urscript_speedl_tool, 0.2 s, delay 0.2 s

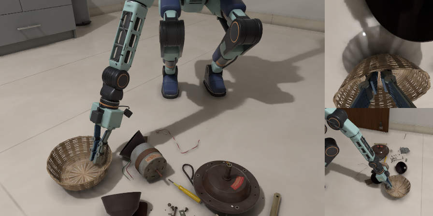R -229 594 646, -28 90 -34, 77 0 -63, 8. Camera 636, 0 53 85, 100 0 0

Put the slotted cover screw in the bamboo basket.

speedl(in_tool([0.000, 0.000, 0.000, 0.00, 0.00, 0.00]), a=5)
rq_move(221)
